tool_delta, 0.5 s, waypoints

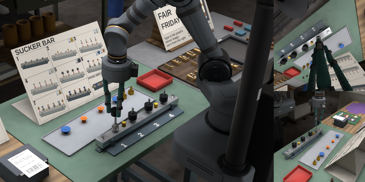R -29 905 1318, 0 100 0, -54 0 -84, 31. Camera 1046, 3 53 85, 100 -5 0

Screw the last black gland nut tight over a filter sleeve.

R500500506500500499491
